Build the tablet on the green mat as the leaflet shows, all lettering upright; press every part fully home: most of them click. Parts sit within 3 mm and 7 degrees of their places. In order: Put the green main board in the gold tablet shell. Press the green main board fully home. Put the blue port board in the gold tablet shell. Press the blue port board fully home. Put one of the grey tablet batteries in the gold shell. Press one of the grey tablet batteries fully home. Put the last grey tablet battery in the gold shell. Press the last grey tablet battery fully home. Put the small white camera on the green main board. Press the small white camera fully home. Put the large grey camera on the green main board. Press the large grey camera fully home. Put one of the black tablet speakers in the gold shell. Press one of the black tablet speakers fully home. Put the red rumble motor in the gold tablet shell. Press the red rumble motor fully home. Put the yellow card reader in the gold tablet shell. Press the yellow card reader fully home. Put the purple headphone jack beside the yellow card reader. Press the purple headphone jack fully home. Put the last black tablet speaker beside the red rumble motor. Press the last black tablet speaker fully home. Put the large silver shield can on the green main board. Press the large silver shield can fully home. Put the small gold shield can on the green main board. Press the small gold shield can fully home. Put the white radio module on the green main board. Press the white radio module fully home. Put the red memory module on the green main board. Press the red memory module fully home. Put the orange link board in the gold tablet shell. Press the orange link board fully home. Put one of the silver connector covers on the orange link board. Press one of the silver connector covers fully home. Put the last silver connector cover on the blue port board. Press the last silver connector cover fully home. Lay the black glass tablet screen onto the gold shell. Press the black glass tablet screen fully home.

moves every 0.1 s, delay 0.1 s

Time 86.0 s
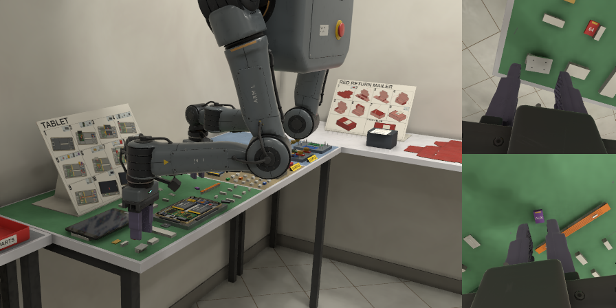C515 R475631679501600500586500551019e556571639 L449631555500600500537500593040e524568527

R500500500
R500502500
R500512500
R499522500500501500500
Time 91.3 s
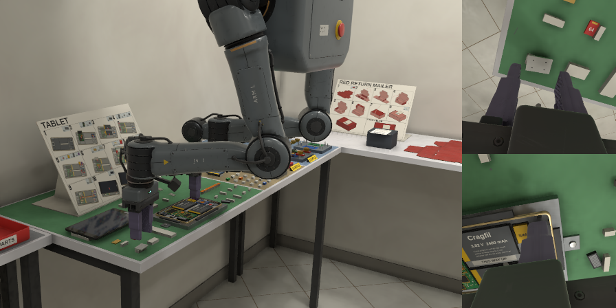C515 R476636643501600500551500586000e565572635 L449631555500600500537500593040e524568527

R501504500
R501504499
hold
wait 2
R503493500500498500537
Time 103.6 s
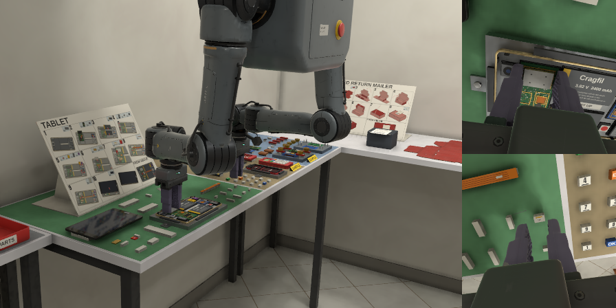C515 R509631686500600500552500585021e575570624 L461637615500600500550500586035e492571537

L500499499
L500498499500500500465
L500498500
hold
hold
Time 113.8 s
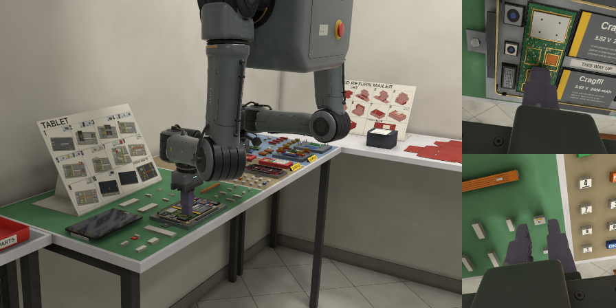C515 R509634686500600500552500586021e575570624 L473637608501600500550499586000e500572528

R500515500501500500490 L490485492500510501500
R499508500 L488490487500514500500
L488496485500517500500
L487500485500518500500
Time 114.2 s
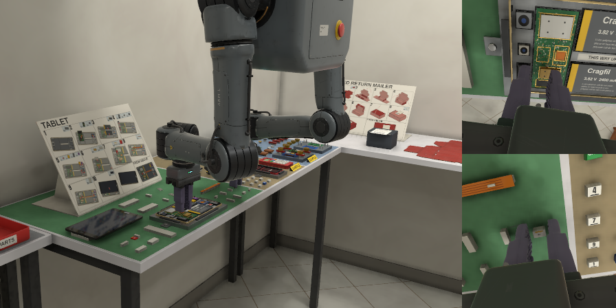C515 R509639686500600500552500586018e575570625 L470632604501600500562500578023e504572529

L487500485500519500500
L487500485500518500500
L487500485500518500500
L487500484500518500500e505499498
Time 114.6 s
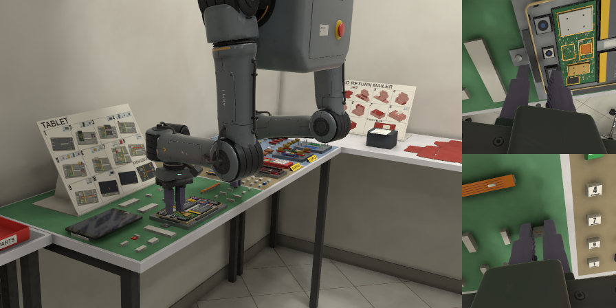C515 R509639686500600501552500586013e575570625 L464632598501600500581499558023e506571529

L487499484499518500500e506500495
L487500484499518500500e505500496
R500499501 L487500485500518500500e503500498
R500491501 L487499485500518500500e502500500
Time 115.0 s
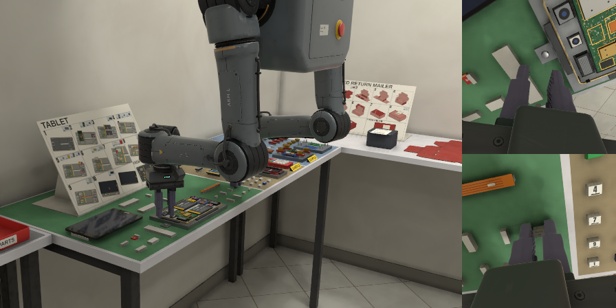C515 R509639686500600500552500586013e575570625 L458632591501600500594499533023e509571528

R499483497 L487499485500519501500e503500500
R493482482 L487500485500519500500e502500500
R486486465 L487500484500518500500e502500502
R482492455 L487499485500518500500e501500502
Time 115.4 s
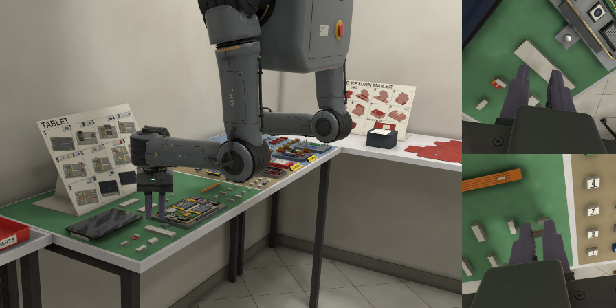C515 R507633683500600501552500586013e577570625 L452632584501600500600499505023e510571529

R480498452 L486499485500518500500e501500502
R479500451 L487499485500518500500e501500501
R479500450 L486500485500518501500e500500500
R479500449499499500500 L487500485500518500500e499501503
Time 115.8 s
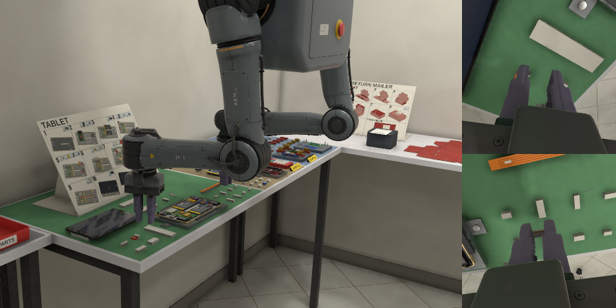C515 R499631662500600501552499586013e583569629 L446631577501600500597499478023e511570530

R479500450 L488499485500518500500e499500505
R479500450 L490499488500514500500e499500503
R479499450 L492500491500510500500e499501502
R479499450 L496500496500506500500e499501501
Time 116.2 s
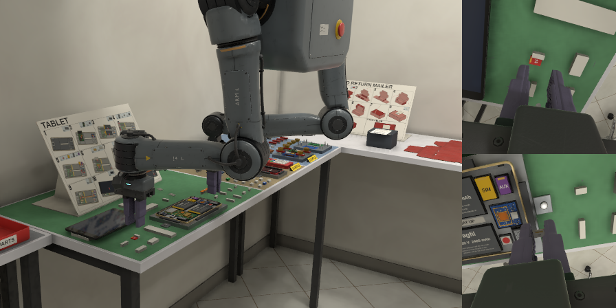C515 R489631637500600501551499586013e577570638 L441631571501600500588500452023e511571532

R479499450 Le499501499
R479500450
R480500451
R484500459
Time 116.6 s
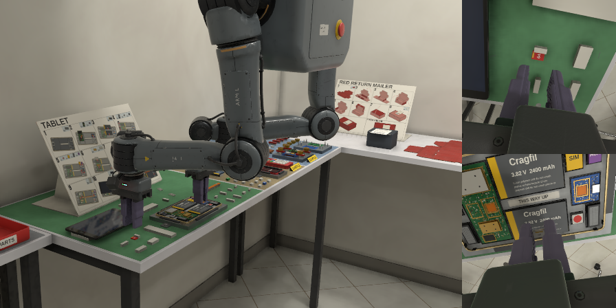C515 R479631615500600501551499586013e565572637 L440631570500600500586500449023e511571532

R488502471
R493507485
R498509494
R501506499
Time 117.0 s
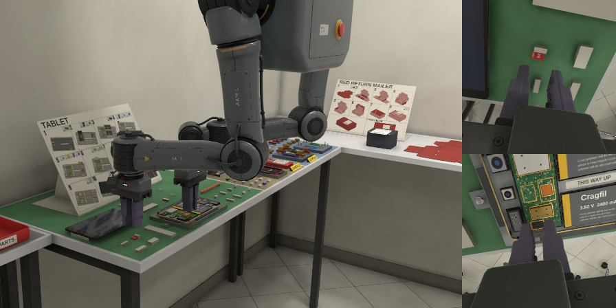C515 R475633604500600500551500586013e559571634 L440631570500600500586500449023e511571532

hold
hold
hold
R500503500
R500506500
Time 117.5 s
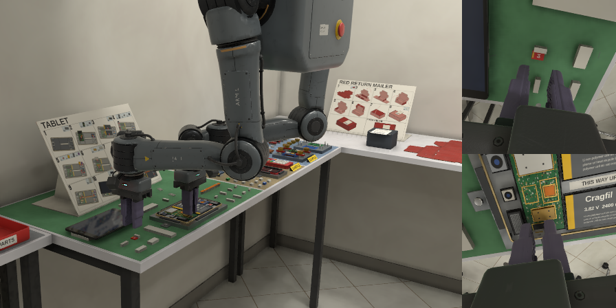C515 R475634604500600500551500586013e560571634 L440631570500600500586500449023e511571532

R500506500
R500504500500500500504
R500503500
hold
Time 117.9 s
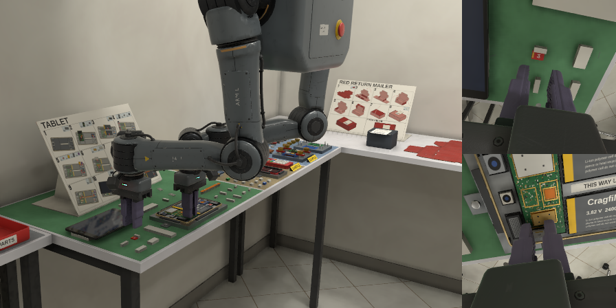C515 R475636604500600500551500586013e560571633 L440631570500600500586500449023e511571532

hold
R501500500
R500499500
R500497500
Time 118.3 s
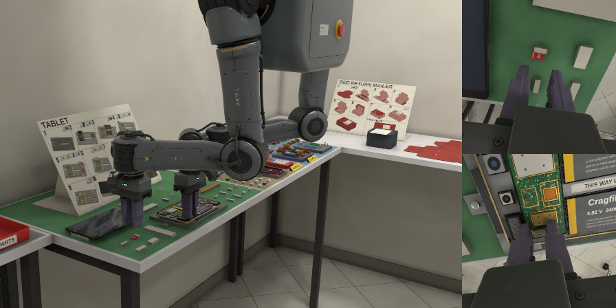C515 R475637604500600500551500586017e560571633 L440631570500600500586500449023e511571532

R499497500500500500483
hold
hold
hold
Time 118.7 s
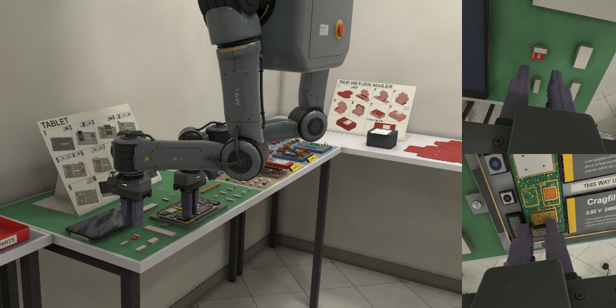C515 R475636604500600500551500586017e559571633 L440631570500600500586500449023e511571532

hold
hold
R501501500
R501504500
R502508500
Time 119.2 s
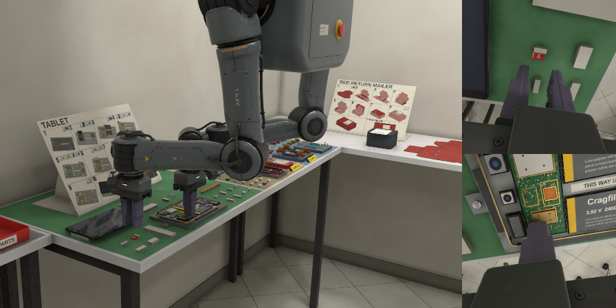C515 R475636604500600500551500586000e560571633 L440631570500600500586500449023e511571532

R503509500
R505512500
R506516501
R507518501
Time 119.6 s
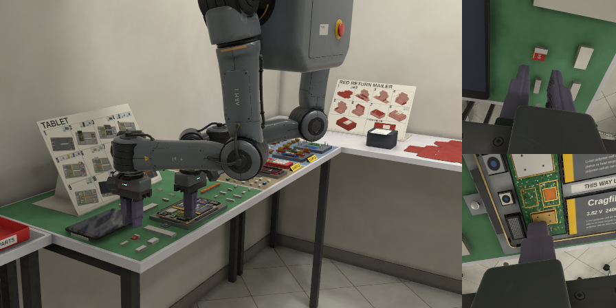C515 R475637604499600500551500586000e560571633 L440631570500600500586500449023e511571532

R508519501
hold
hold
R504508500500500498517 L501508499
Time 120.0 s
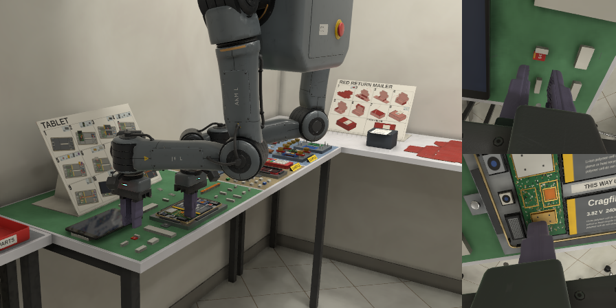C515 R475637604498600500551501586000e561571633 L440631570500600500586500449023e511571532

R501497501500499498500 L500516500500500501500
R501489508500495499500 L500518500
R501484517500490500500 L501516501
R503489525500486500500 L500513502
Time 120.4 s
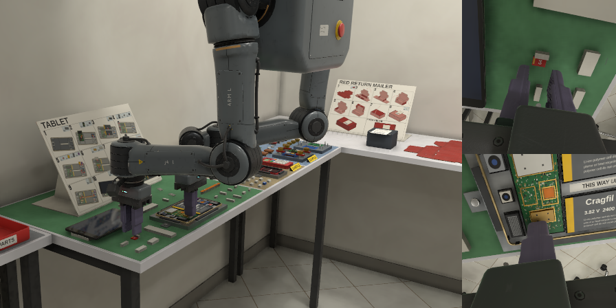C515 R475634606500600500546500589008e561572635 L440638570499600500586500449023e503571520

R505496528500483500500 L500511500500500500490
R505500530500482500500
R505500531500482500500 L500502499
R504500531500482500500
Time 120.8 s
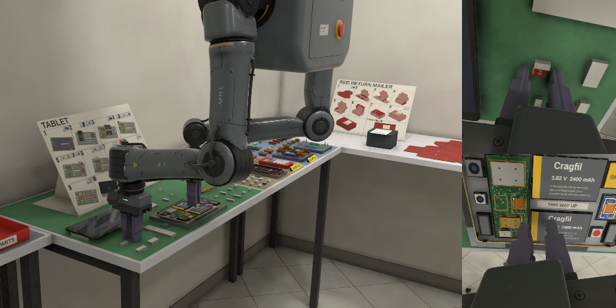C515 R477632619500600500522500598017e567571636 L440641570499600499586500449023e500570516

R505500529500481500500
R505500529500481500500 L500500500
R505500530500482500500
R504499530501482500500
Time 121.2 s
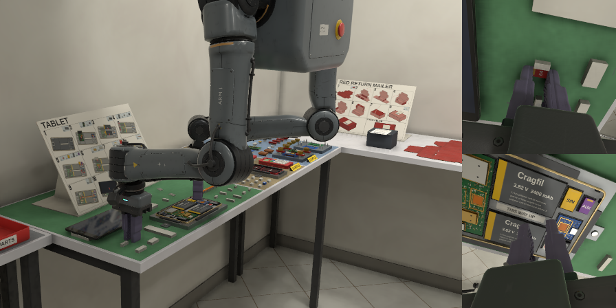C515 R480632632500600499493501600017e571571634 L440641570500600500586500449015e500570516

R504500530501482500500
R505500531500482500500
R505500530500482500500 L500499500
R504500529500482500500 L500492500
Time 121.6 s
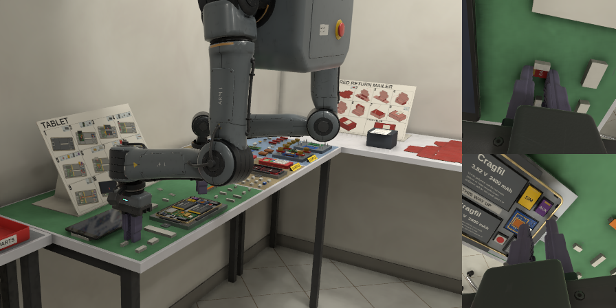C515 R482631646500600499466500594017e571571632 L440641570500600500586500449015e500570516

R504500530500482499500 L501484502
R505499531501482500500 L507478510
R505499531501482500500 L514478520
R505499531500482500500 L522486531
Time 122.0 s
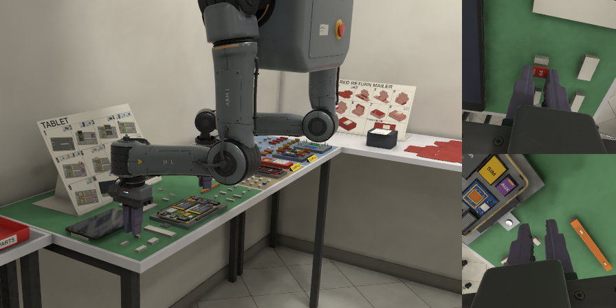C515 R484631659500600500441500581017e568571632 L442634573499600500586501449015e509571527

R504499530500482500500 L526495538
R504500529500482500500 L528499539
R505500528500483500500 L529500540
R503499523500486500500 L529500541
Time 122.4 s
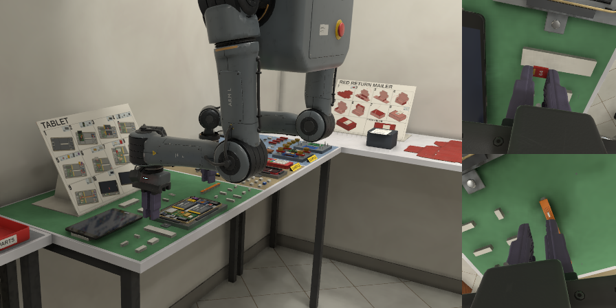C515 R486631672500600499421500561017e563571632 L454631590499600499586500449015e507571528

R502500517500490500500 L527500539
R501500509501494500500 L521501530
L515503521501499499500
R501500499500500500500 L508507511
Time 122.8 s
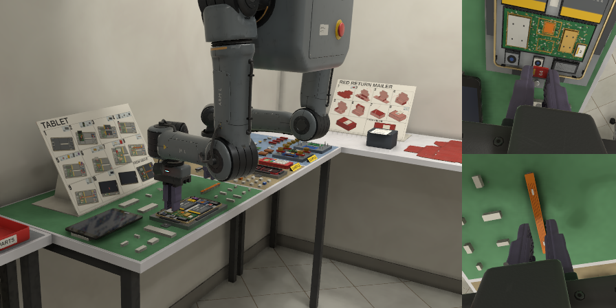C515 R487631678500600500414500550017e562571633 L463631604499600499586500449015e503571530

R500500499 L503509503
L500506500
hold
hold
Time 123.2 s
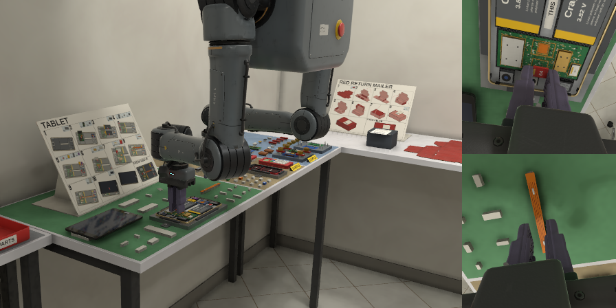C515 R487631678500600500414500550017e562571633 L466634606500600500587500450015e499572530

hold
L500503500
L500505500500501500500
L500505500
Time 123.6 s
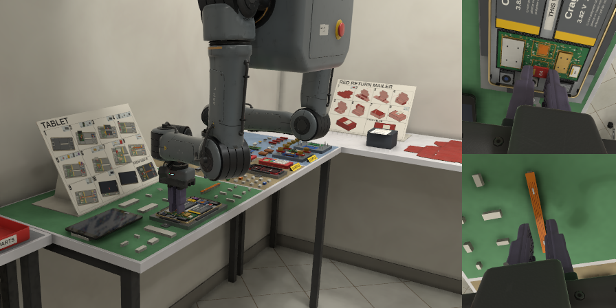C515 R487631678500600500414500550017e562571633 L466635607500600500587500450015e499572530

L500505500500500500504
hold
L500501500
L500500500
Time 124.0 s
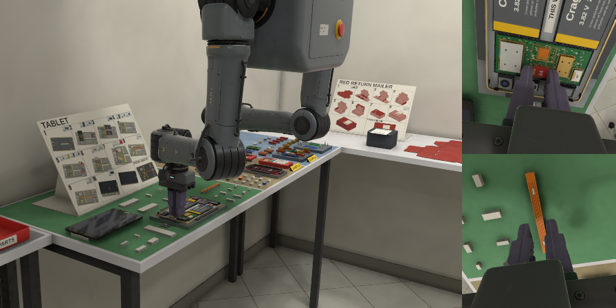C515 R487631678500600500414500550017e562571633 L466637607500600500586500450015e497571529

hold
L502498504
L504497508500500500481
L504498507
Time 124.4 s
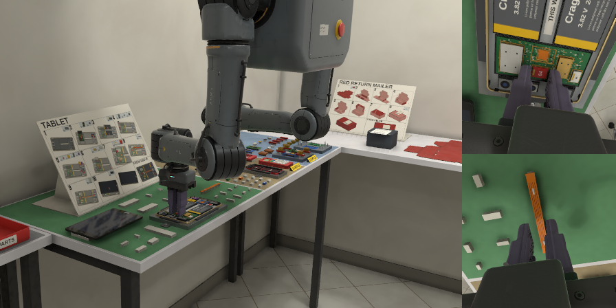C515 R487631678500600500414500550017e562571633 L466636608500600500586500450019e497572529

hold
hold
hold
hold
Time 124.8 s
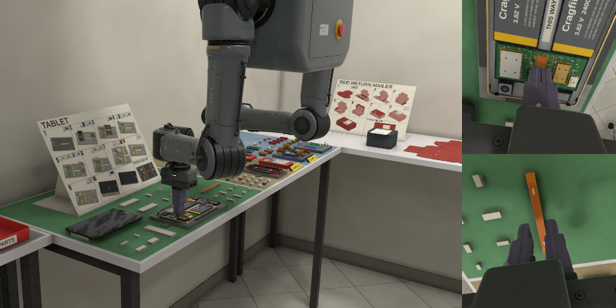C515 R487631678500600500414500550017e562571633 L467636609500600500586500450000e497572530

L500501500
L501505499
L501509497
L502513496
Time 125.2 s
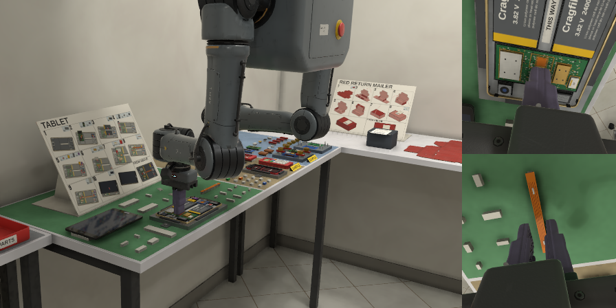C515 R487631678500600500414500550017e562571633 L467636609500600501586501449000e496571530

L503517495499500500500
L504517494
hold
hold
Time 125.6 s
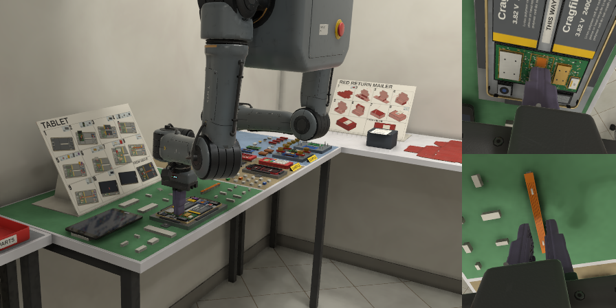C515 R487631678500600500414500550017e562571634 L467637609499600501586501450000e495571529

hold
R501510499 L502505498
R501520500 L499494499499499499500
R502520500500501500500 L494487497500495500500
R500515500500501500492 L488485494500489500500
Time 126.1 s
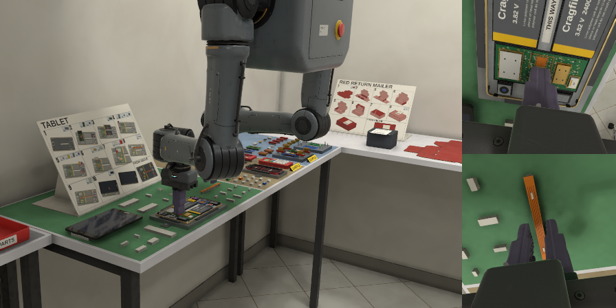C515 R487637678500600500414500551017e564572637 L467635608500600500587500451000e499572531

R499508500 L484491491500485500500
R500502500 L483496490500483500500
L482498489500482500500
L482499489500481500500
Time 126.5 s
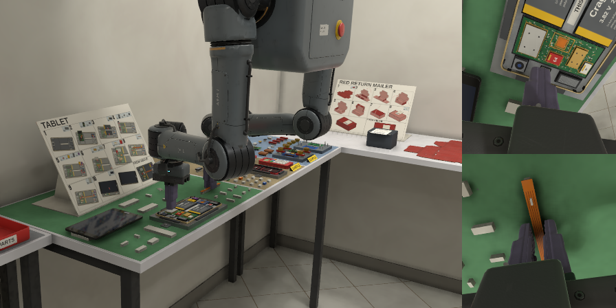C515 R487640678500600500414500551010e564572639 L460632605500600500595500469000e502572531

R500500500500500500497 L482499489500482500500
L482499489499482500500
L482499489499482500500
L481499489500482501500
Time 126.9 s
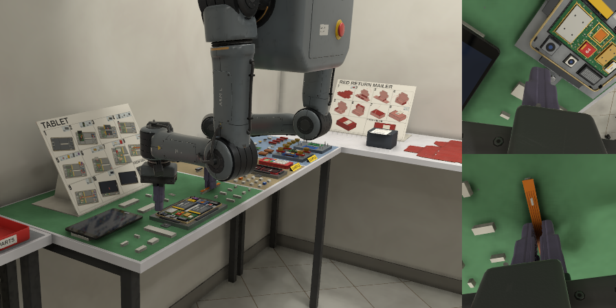C515 R487639678500600500414500551009e564571639 L452631600500600500600500501000e503571531

L481499489500482501500
R500499500 L482499489500482500500
R500492500 L482498489500482500500
R499485498 L482499489500482500500
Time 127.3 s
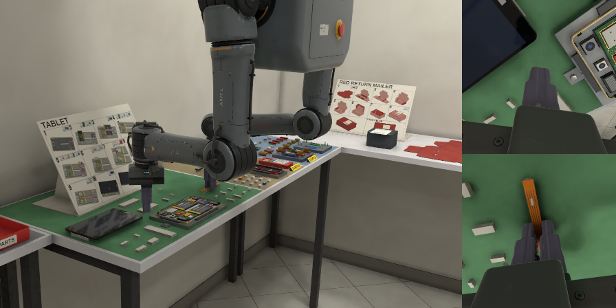C515 R487639678500600500414500551009e564571638 L443630595500600500596500528000e503571531

R496483485 L481499489500482500500
R494484471 L482499489500482500500
R492490459 L483499489500482501500
R491497453 L482499489500482501500
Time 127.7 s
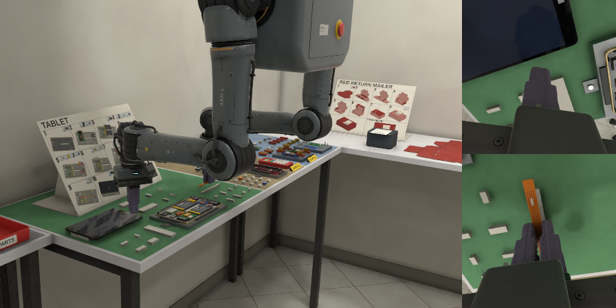C515 R485632672500600500414500551009e564572633 L436630591500600500586500551000e502571532

R490500452 L481499489500482500500
R490500452 L482499489500482500500
R490500452 L482498490500482500500
R490500451 L483498489500483500500
